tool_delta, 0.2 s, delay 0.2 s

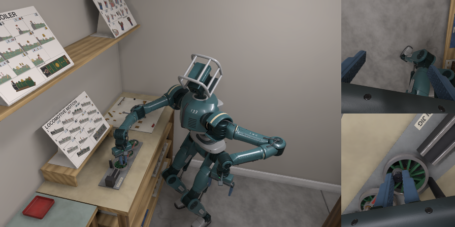R -264 1048 1087, 0 100 0, -78 0 -62, 17. L 300 1074 912, 0 100 0, -85 0 53, 110. Base. Camera 1107, 1 54 84, 100 -2 0

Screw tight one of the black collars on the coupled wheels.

R500500499500500501515 L500500500
